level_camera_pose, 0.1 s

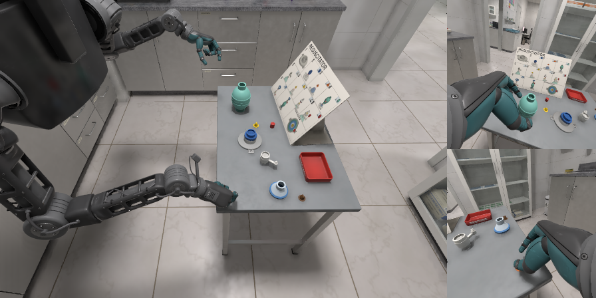R 29 700 370, 38 78 50, 79 0 -61, 10, tips 15 28 124, 15 63 125, 6 44 71, -10 40 64. L -47 498 898, 35 72 -60, -87 0 -50, 35, tips 15 -12 124, 15 -81 125, 6 -44 74, -10 -40 66. Base. Camera 748, 0 78 63, 100 0 0
R507675343538578550579500439010t500500500i500500500m500500500r500500500 L488624475535572440413500450035t500500500i500500500m500500500r500500500 B500500500

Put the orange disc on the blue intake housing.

R504675339538578550579500439020t501493500i500508500m500500501r500500502 L488624474535572440413500450036t500501500r500500499
